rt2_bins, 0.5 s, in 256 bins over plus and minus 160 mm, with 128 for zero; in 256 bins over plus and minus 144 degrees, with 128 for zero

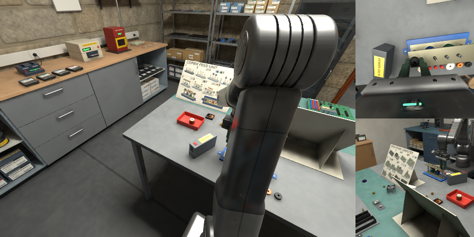R 465 103 109, 0 0 -100, -4 -100 0, 25. Base. Camera -95 47 625, 67 42 -61, 53 -85 0

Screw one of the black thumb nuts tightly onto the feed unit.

0 128 128 128 128 128 73 255 128 128 128
